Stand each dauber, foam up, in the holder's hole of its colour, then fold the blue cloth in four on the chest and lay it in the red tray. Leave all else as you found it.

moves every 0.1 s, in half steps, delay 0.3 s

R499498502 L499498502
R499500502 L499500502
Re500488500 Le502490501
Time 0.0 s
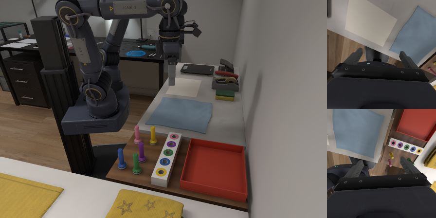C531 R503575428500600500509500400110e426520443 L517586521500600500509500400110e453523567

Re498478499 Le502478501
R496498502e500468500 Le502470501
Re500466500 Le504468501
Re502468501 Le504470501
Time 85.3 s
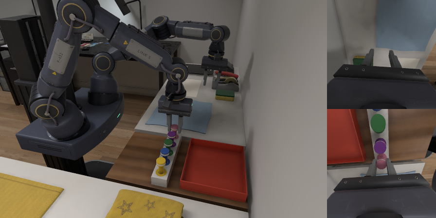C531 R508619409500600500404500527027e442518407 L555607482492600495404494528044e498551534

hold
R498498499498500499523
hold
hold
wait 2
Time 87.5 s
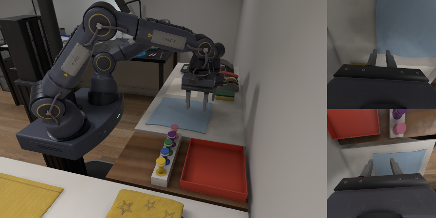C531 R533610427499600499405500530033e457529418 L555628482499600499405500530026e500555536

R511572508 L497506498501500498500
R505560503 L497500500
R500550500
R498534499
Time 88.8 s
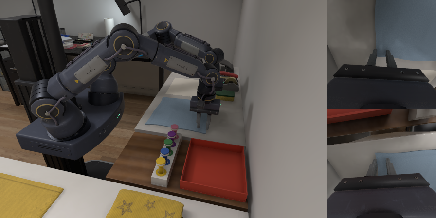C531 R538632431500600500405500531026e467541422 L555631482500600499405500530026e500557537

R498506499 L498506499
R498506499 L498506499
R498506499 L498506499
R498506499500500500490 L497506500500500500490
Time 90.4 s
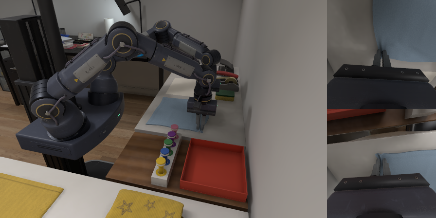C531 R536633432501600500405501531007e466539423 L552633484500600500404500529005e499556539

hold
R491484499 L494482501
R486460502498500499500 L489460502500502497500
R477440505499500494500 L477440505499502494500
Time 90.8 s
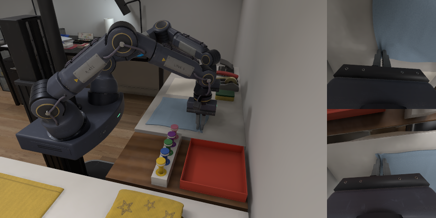C531 R536633432501600500405501531007e466539423 L552633484499600499404500529004e499556539

R463436511499500492500 L463434511499500492500
R446440513496500488500 L445438515496500488500
R432450520493500485500 L432450520494500484500e434442551
R419468524493500483500 L418468525494500481500e422442555
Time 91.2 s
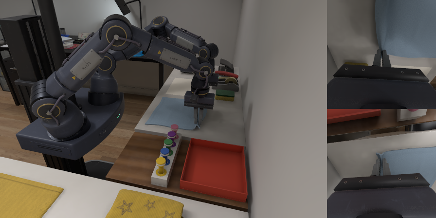C531 R530622434505600499405505530007e459531423 L546621485504600498405505530004e494548543

R413486526492500480500 L414488525494500481500e418442547
R408506526493500478495 L411506525494500481500e413444536
R414518525494500481500 L417518524494500481500e417450524
R421528522494500484500 L421528525494500481500e424456514
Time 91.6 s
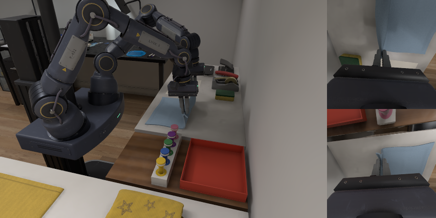C531 R513616439519598494407520530007e441517426 L529616491518598494406519529004e477535553

R426532521494500484500 L428532522494500484500e433460504
R438534518496500485500 L438534518495500487500e451468497
R448530515496500488500 L449530513495500489500
R459526510497500490500 L457526511497500490500
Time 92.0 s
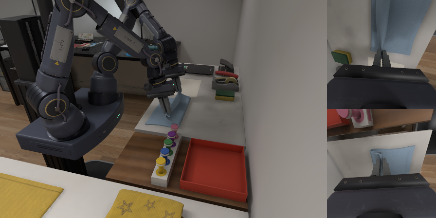C531 R497623444531594490410533528004e428512433 L514623496531595490410532528004e461525557

R467522508496500492540 L467522508499500492540
R479514505 L479512505
hold
hold
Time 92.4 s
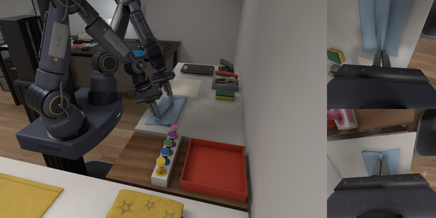C531 R489628447537592487412539528004e421512443 L506628498537592488412539527005e455521555

hold
R498498499501500498500
hold
hold
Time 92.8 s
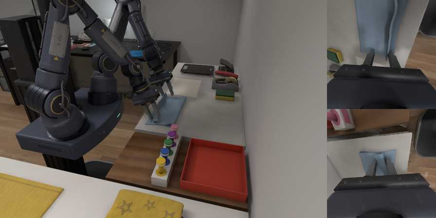C531 R489628447537592487412539528044e421512444 L506628498537592488412539527044e455521555

R494496501 L496496499
R479482505 L482486504499496502500
R464464509 L469474510499490502500
R458438507500498500500e431476466 L467470511497478505500
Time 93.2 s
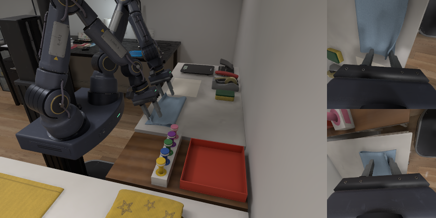C531 R489628447538592488413540528044e420512444 L505628498537592488412539527044e455521555

R467424498499496502500e432474447 L477472505497468508500
R480436483498484506500e459478427 L485474504496464509500
R490454466496470509500 L488472504495462511500
R494474454495464511500 L489472505495462511500
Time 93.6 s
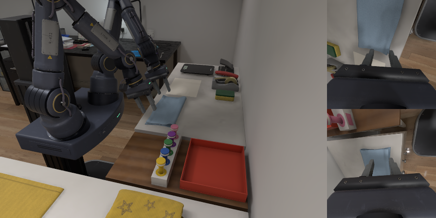C531 R481615448538592489412539525044e408507437 L500622500535593492407535510044e444514549

R496480450495462511500 L492472501496462509500
R497486449494462508500 L496472499496462509500
R498488444494462508500 L502474497495462511492
R497490446495462511500 L511482495495462511500
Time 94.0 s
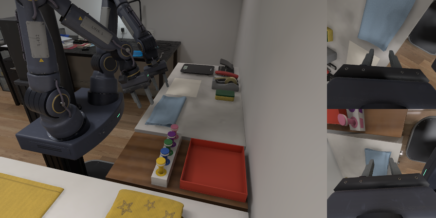C531 R480610440533594494406534503044e406505420 L498617501530595497405529486044e437511545

R499490446495460511500 L520490492496460509500
R500492448495462511500 L524498490496462509500
R497492446495462511500 L523502489496462509500
R497490446495462511500 L521506491496462509500
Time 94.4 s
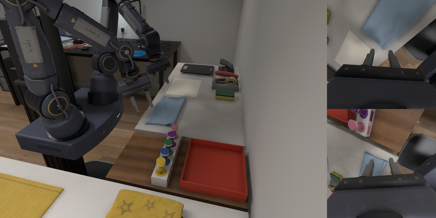C531 R480608429528596499407527475044e405505407 L500613500523597501411521459036e442513547

R497490446494462508500 L521508491496462509500e560530513
R497490446494460508500 L520512489495462511500
R497490446496460509500 L520514489495462511500
R497490446495462511500 L517518490496462509500
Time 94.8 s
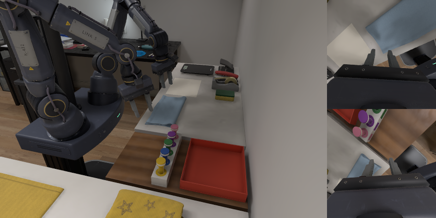C531 R480606417520598502416519450044e404506401 L505614498515599503425513435036e455519551

R498492444493462510500 L514520490496462509500
R498492444493462510500 L512522494496462509500
R497490446495462511500 L509524494494464508500
R496490443495462511500 L506530495495466507500
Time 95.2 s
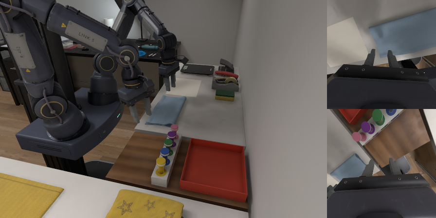C531 R480604404512599503435510425044e405507398 L510619495506600502448505414036e465524551

R498490444494462508500 L503534495497472505500
R498490444494462508500 L501540498498484503500e530526502
R497492449494464508500 L500540500
R498496469495478507500 L498524499
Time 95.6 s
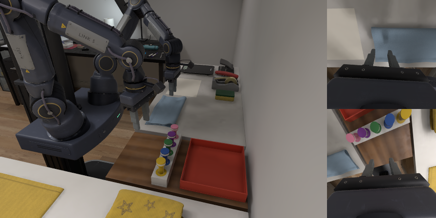C531 R480602394505600502454504411044e407508396 L511625495501600500467501405036e471528550

hold
L497500500500500500500
R497498500
hold
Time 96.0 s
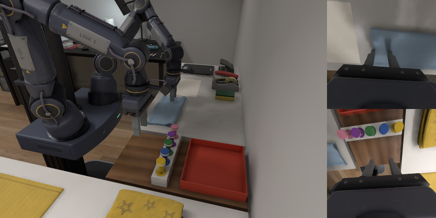C531 R479601387500600500470500405044e410508396 L511630494500600500470500405036e475531550

L491500499500496500500
L482504497500492500500
L485508497
L493510500
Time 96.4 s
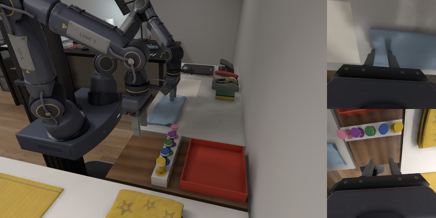C531 R479601387500600499470499405044e409508396 L511631494500600500471500404036e475531550

L497510500
L499508502
hold
L497504500500500500490
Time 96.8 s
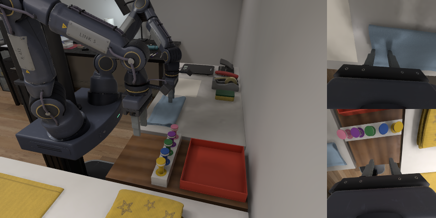C531 R479601387500600499470499405044e409508396 L509633494500600500473500404036e475531550

L497504498500500500490
L496506495500500500490
L496506492
L496504492500500500490
L496504495500500500490
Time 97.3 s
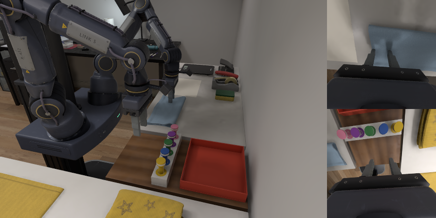C531 R479601387500600499470499405044e410508396 L509633494500600500473500404036e475531550

L496506492500500500490
L496504492499500502490
L496504492
L496506495500500500491
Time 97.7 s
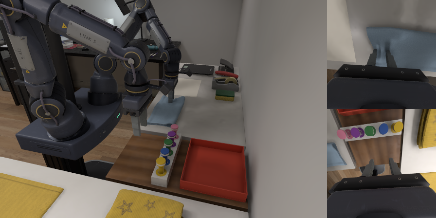C531 R479601387500600499470499405044e410508396 L509633492500600500473501404026e476531549

L495506494500500500492
L495506497500500500494
L497506498500500500495
L496506499499500502495
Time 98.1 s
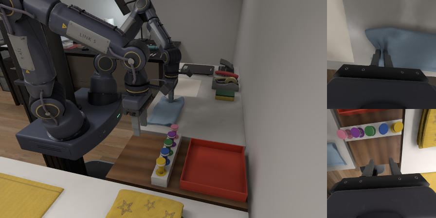C531 R479601387500600499470499405044e410508396 L509632491500600500473500404011e477531548

hold
hold
L497506500
hold
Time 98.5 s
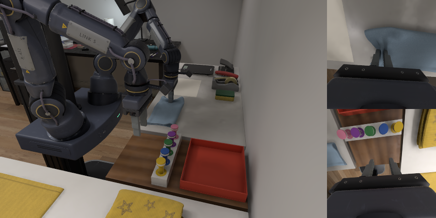C531 R479601387500600499470499405044e410508396 L508632491500600500474500404009e477531548

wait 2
L497486498
L495464494503500500500
L493446483504500498500
L491438471507502497500
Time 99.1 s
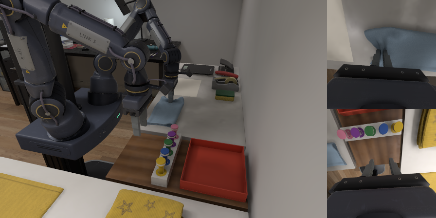C531 R479601387500600499470499405044e410508396 L508630490500600500474500404009e476530548

L486438458511500498500
L480444442515500496500
L477458429518500496500e533502440
L475474421519500494500e548512426
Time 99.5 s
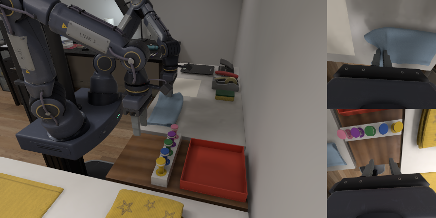C531 R479601387500600499470499405044e409508396 L507619485501600505473505404009e473526543

L475494418521500495500
L475512421521500495500
L476524427519500494500
L478532435516500494500
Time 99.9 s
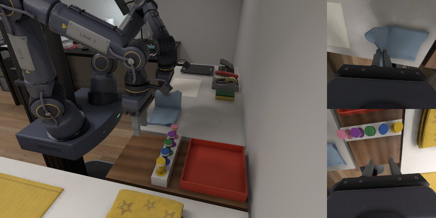C531 R479601387500600499470499405044e409508396 L502614469505598519474519405008e481527528

L481536447513502495500
L486536458510502497500
L489532470507500497500e519530450
L491528479504500498536
